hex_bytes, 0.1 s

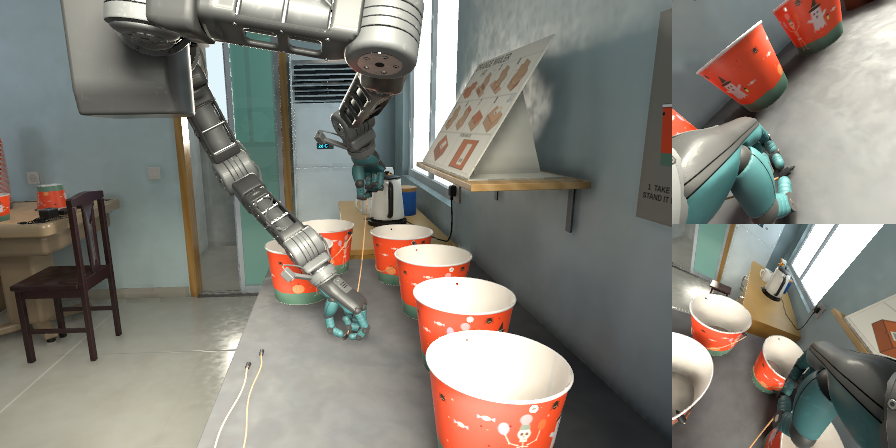R 69 186 1091, 1 100 1, 43 -1 90, 0, tips 18 38 105, 19 55 108, 7 45 63, -10 43 56. L 13 458 907, 0 100 1, -92 0 40, 4, tips 17 -33 106, 18 -60 107, 6 -43 74, -10 -40 66. Base. Camera 453, -1 21 98, 100 2 0

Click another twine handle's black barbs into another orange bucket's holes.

800800800800800800FFF800800800800800800800800800800800800800800800800800800FFF8008008007FF8187F6800800800800800800800800800
